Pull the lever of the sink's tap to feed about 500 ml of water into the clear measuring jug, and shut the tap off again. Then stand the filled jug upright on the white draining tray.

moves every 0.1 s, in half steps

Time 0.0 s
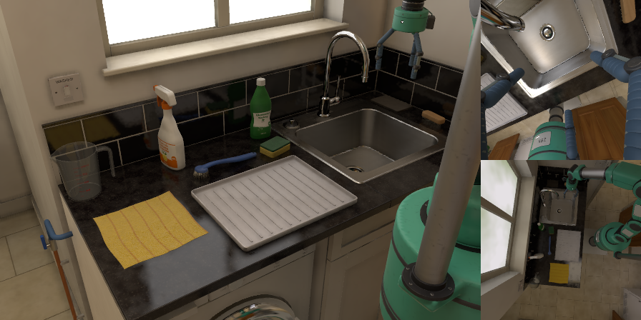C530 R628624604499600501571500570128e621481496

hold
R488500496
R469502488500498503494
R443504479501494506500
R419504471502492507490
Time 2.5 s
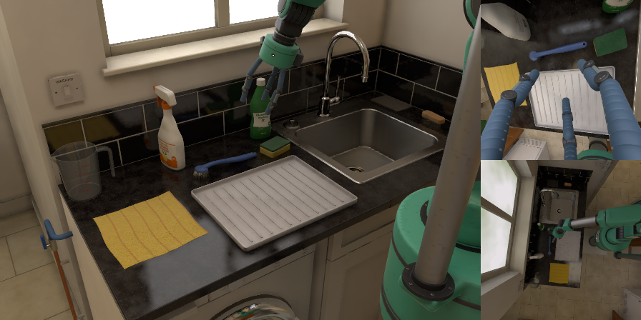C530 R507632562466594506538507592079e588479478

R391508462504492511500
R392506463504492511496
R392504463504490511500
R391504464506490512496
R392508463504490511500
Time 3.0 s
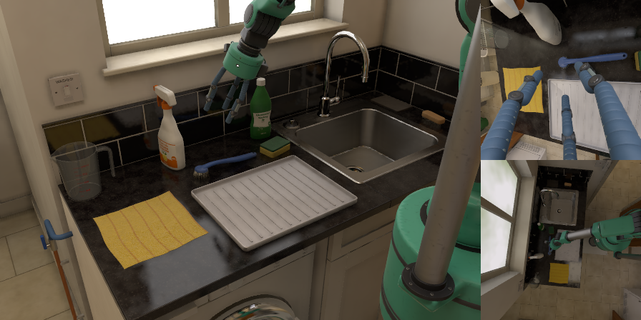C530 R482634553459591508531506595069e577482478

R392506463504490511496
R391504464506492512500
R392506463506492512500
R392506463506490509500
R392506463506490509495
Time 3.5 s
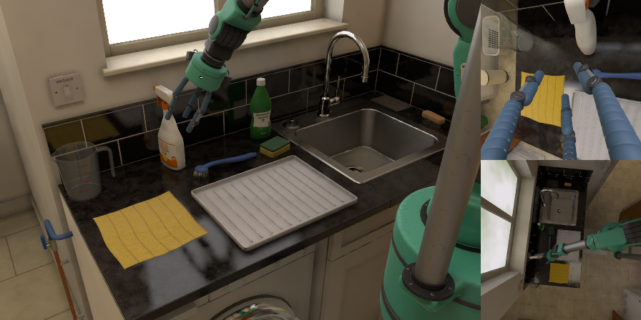C530 R454636543452587508523503597065e564487477

R390506463506492512500
R392506463506492512500
R391506464507492510500
R392510463506492509500
R392512463506494509500
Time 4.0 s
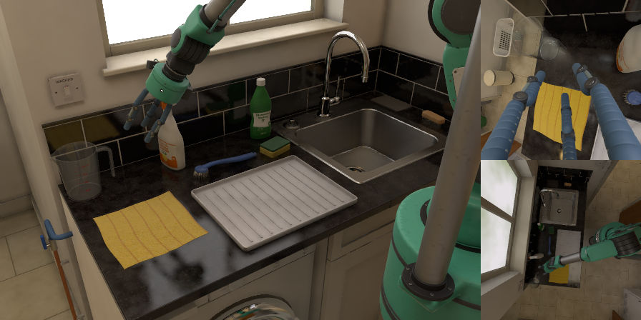C530 R425638533445583509516499599060e550495476

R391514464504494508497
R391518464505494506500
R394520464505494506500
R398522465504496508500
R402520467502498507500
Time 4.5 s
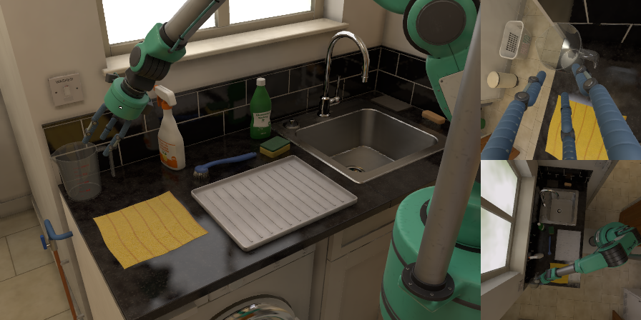C530 R395644523441580510511496599057e533505474

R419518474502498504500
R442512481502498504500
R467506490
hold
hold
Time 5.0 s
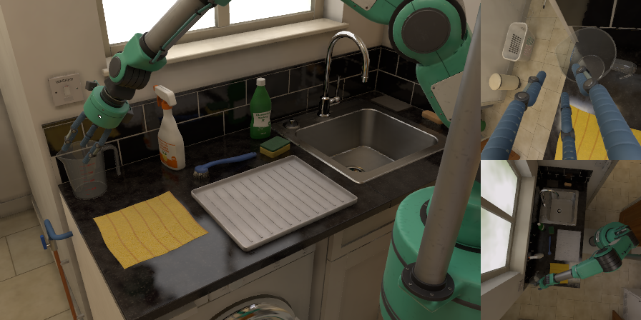C530 R385647519439579510510495599057e524512473

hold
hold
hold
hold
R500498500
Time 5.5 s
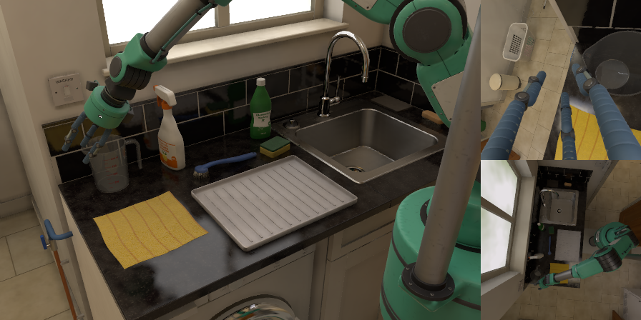C530 R385646519439579510510495599057e524512473

hold
hold
R517494508
R536488515
R562476525500502500500
R574478532
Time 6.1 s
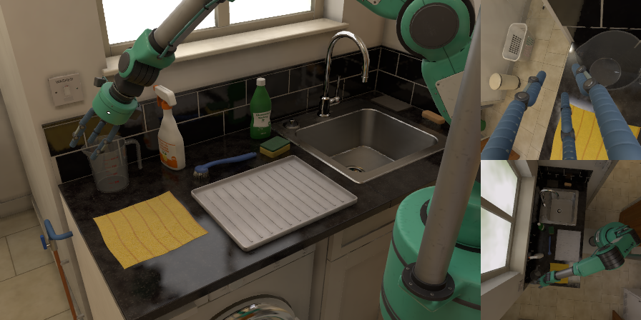C530 R392644522439578510510495599057e530508474

R566508533500502500500
R542544527501502498497
R498570519500502497500
R465570513
R457560507
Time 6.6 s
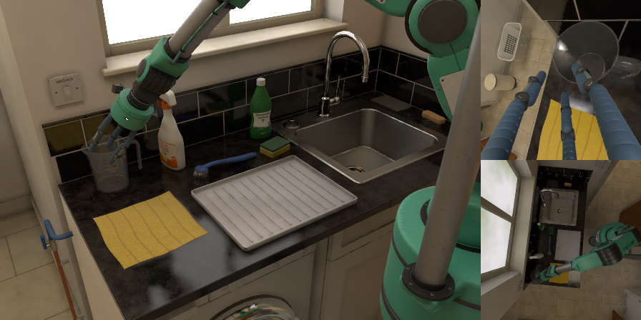C530 R398654529440579511512495599056e529513478

R464544505502500501495
R475526503
R479522504
R488514503
R497502500
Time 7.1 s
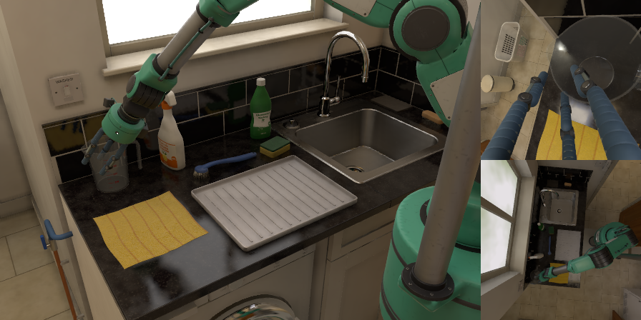C530 R391663530440579511512495599051e523521480

hold
R500498500500500500460
R499498502500500500460
R500498500500500500460
hold
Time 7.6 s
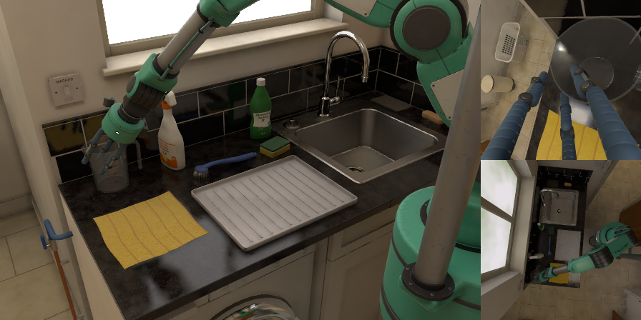C530 R391663530440579511512495599043e523521480

R500500500500500500460
R500500500500500500479
hold
hold
R501498498
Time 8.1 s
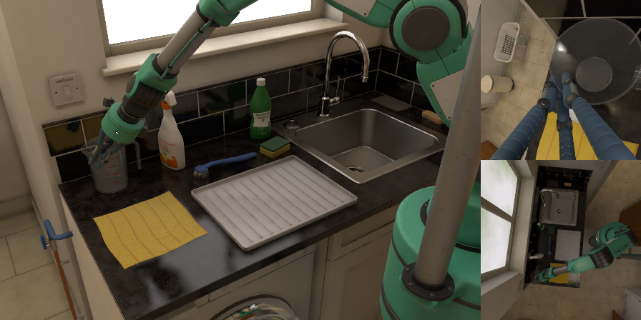C530 R391663530440579512512494599010e523521480

R503486500
R506468499
R517450501
R528444499
R528454499
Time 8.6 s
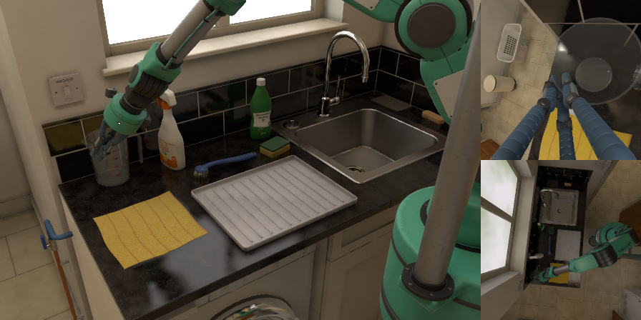C530 R394654529439579511512495599010e527514479

R521468499500500500500
R512488497
hold
R502498501
hold
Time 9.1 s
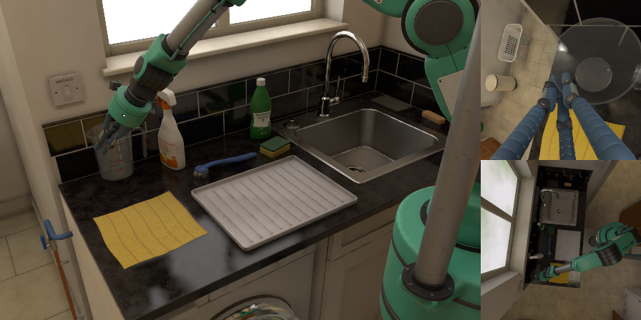C530 R397650529439579511512495599010e530511478

hold
hold
R519498492
R542496484501504498500
R571492476503506500500
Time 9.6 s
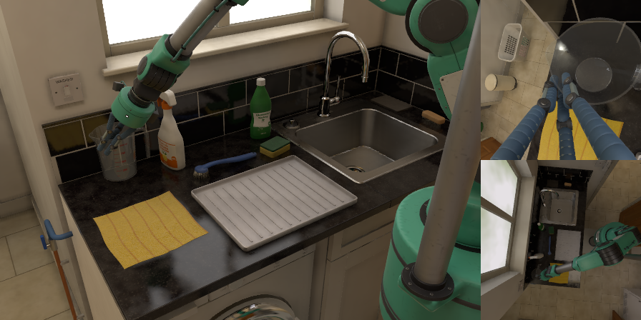C530 R401650528440579512513495599010e533509477

R589492473501508498500
R605494472498508499500e565458474
R610494478498508499500
R613498488500510497500e570462478
R614494499501512498500
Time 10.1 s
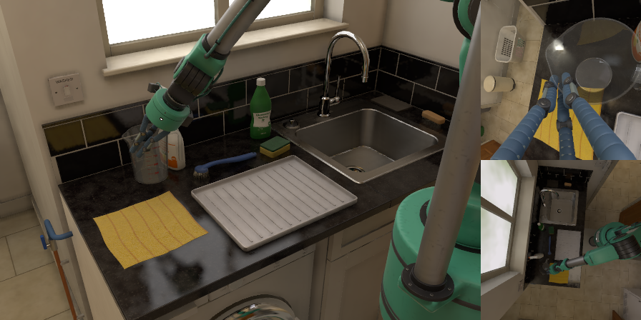C530 R424649522440579516520495598010e552500469

R614498509500512497500e572472482
R615500518500512497500
R611498530500512497500
R608500537501512498500
R606502546501514498500
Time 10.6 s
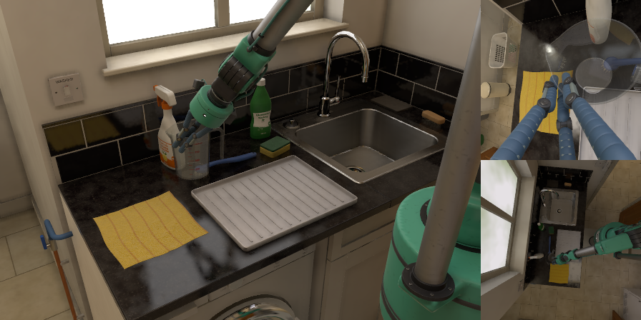C530 R456648527443579522531496595010e572496464

R603500549501514498500
R602500551500514497500
R601502552501512496500
R601500552502512497500
R601500552501514498500
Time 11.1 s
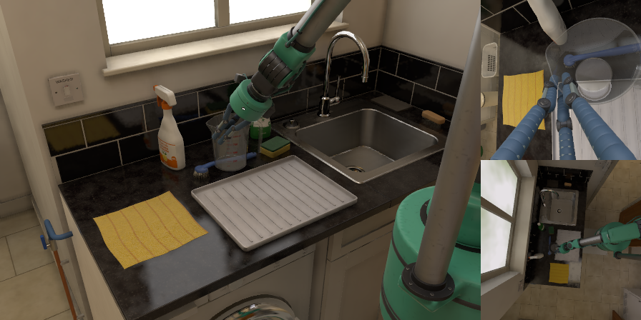C530 R483649540446579529541495591010e588496462

R604500552501514498500
R603500553501514498500
R602500551501514498500
R602500551500514497500
R601500552500514497500
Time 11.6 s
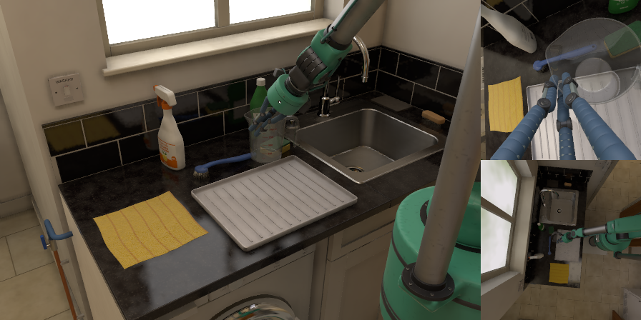C530 R510649553450579534552496585010e599495459

R600500554502514497500
R603500553502514497500
R604498552501514498500
R603500553501514498500
R602500551501514498500
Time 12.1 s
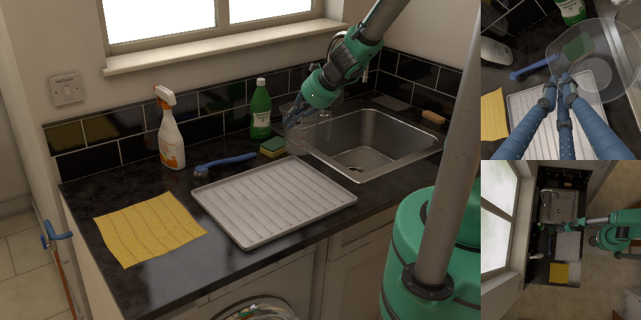C530 R537650566454579540561496579010e606495459

R602498551500516497500
R603500553500516497500
R603500553501514496500
R604500552502514497500
R603502553501514498500
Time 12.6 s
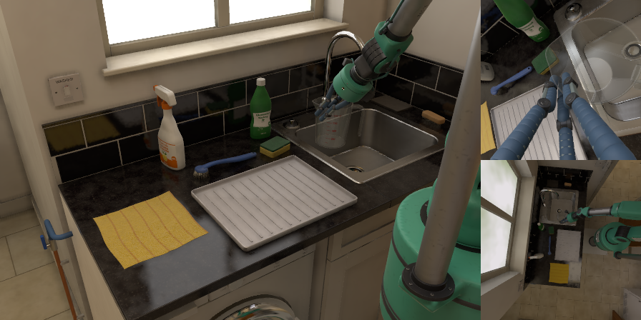C530 R564650579460580545571495571010e611495463

R603502553501514498500
R599512558500514497500
R591524562500516497500
R576544566501516498500
R560560566502516497500
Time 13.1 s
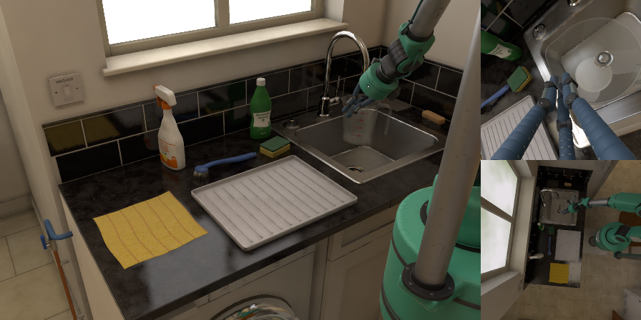C530 R588655594465580549579496562010e616499475

R540578566502516497500
R523586565501516498500
R511592561501516498500
R503596558501514498500
R500596556501512498500
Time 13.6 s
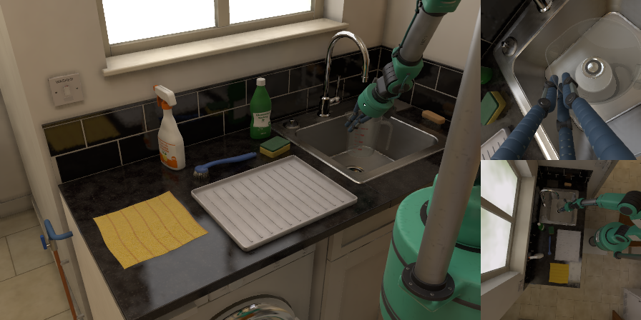C530 R594679610473581553586496551010e616519492

R497596553501512498500
R494592544
R490586530503504500500
R493566520
R494546511
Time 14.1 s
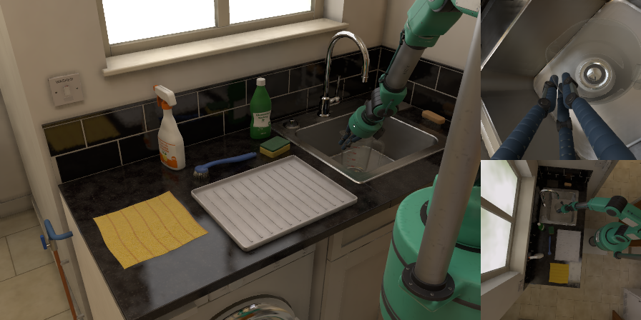C530 R593700620476581554588496547010e614541503

R498528506
R499522502
hold
hold
R498510499
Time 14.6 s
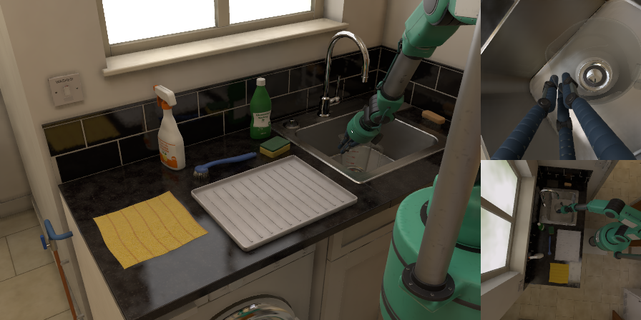C530 R593705621477580556589494546010e614546501

R500510497
R500510497496500502540
R500510497496500502540
R498510499496500502540
R498510499496500502540
R500510497496500502540
R500506500497500500538
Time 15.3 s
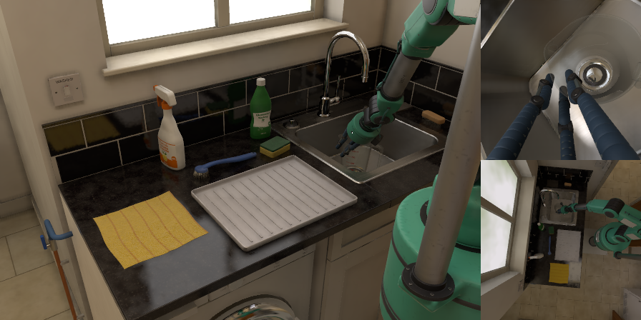C530 R593707621477580555589495546038e614546502

hold
hold
R500498497
R504482488
R510464477
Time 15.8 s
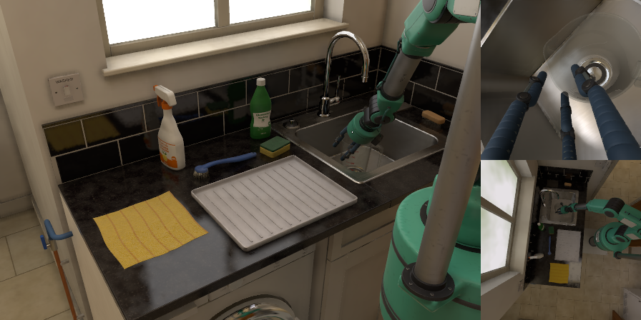C530 R593706620477581554589495546054e614544502

R516438462
R526424452499500502500
R546420470496502505500
R565430497491504508500
R580452531489504511500
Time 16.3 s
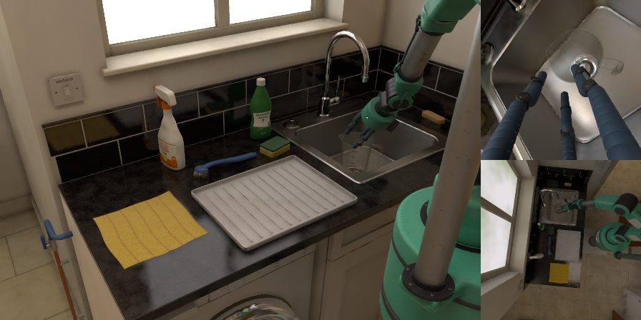C530 R603687613475580554590498544054e619526496

R585468553487506513500
R583472566486508515500e554482574
R572464573486508515500
R553448576486508515500
R532440583486508515500
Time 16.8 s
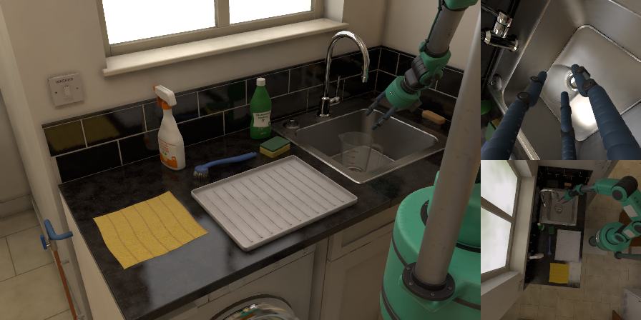C530 R622677629467582546591516538054e631518515

R506430585489508514500
R488422581490506513500
R471424581491506511500
R462428579491506511496
R452432576491506511500
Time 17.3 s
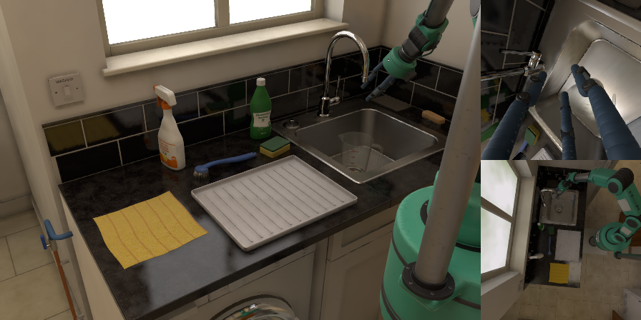C530 R620660649461582541591528531054e632514525

R443436577493506512492
R437446573494504511500
R439452564496504509500
R449464549
R466476534499502504500
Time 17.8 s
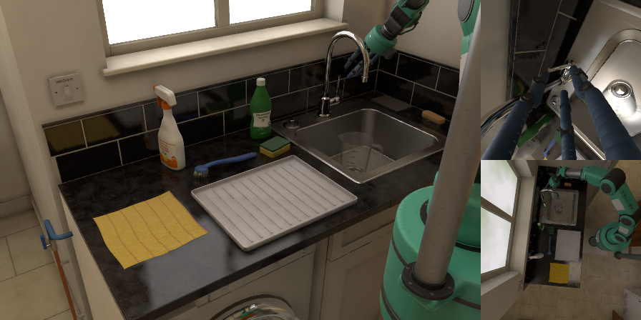C530 R604645668455582537589538525046e626516534

R482486517499502504500
R495496506
hold
hold
R500500500
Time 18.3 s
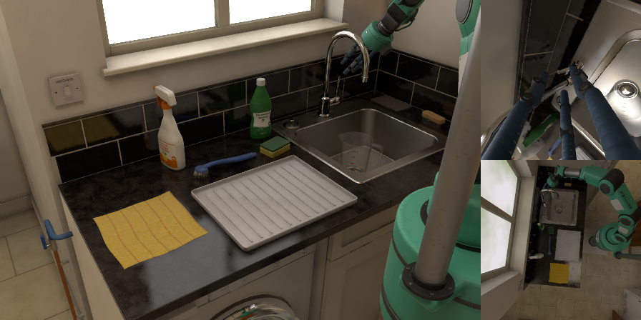C530 R602643671454581537589540524046e626517535

hold
R496504502500500500497
R488518509
R479532514
R474538518
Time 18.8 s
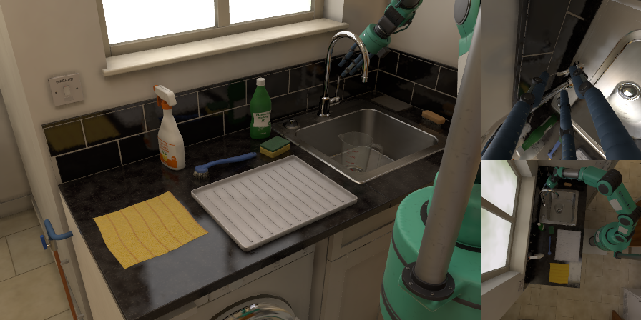C530 R599647672454581536589540524045e625520537

R474538518500500500494
R478534516
R482530514
R484524511
R490518507
